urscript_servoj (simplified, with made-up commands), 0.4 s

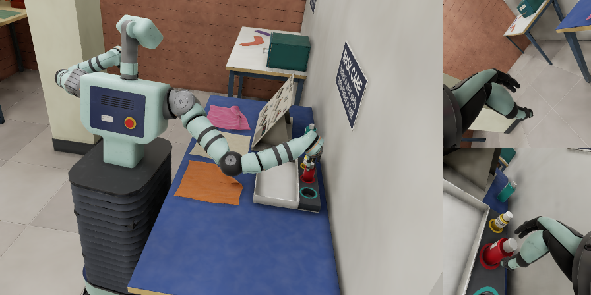R joints -33 48 81 78 115 -93 -14, 118 -760 111, 14 -5 -99, 93 -34 15, 58, tips 13 4 104, 18 75 106, 3 75 105. L joints 56 60 -25 135 91 -125 107, 481 201 170, 10 0 -99, -99 0 -10, 50, tips 12 -8 105, 18 -71 106, 3 -71 106. Torso joints 181. Base. Camera -1135 -657 911, 83 18 -53, 26 -96 7
right: servoj([-0.5798, 0.8428, 1.4070, 1.3611, 2.0021, -1.6258, -0.2448])
right: rq_move(72)
right: set_thumb([0.013, 0.004, 0.104])
right: set_index([0.018, 0.075, 0.106])
right: set_middle([0.003, 0.075, 0.105])
left: servoj([0.9720, 1.0536, -0.4296, 2.3484, 1.5953, -2.1861, 1.8629])
left: rq_move(96)
left: set_thumb([0.012, -0.008, 0.105])
left: set_index([0.018, -0.071, 0.106])
left: set_middle([0.003, -0.071, 0.106])
set_torso([0.181])
set_base([0.000, 0.000, 0.0000])

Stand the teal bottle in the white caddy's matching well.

right: servoj([-0.5741, 0.9161, 1.4051, 1.3929, 2.0362, -1.5996, -0.1788])
right: rq_move(57)
right: set_thumb([0.013, 0.001, 0.104])
right: set_index([0.018, 0.077, 0.106])
right: set_middle([0.003, 0.077, 0.105])
left: servoj([0.9727, 1.0527, -0.4305, 2.3473, 1.5948, -2.1864, 1.8627])
left: rq_move(95)
left: set_index([0.017, -0.071, 0.106])
set_base([0.000, 0.000, 0.0002])
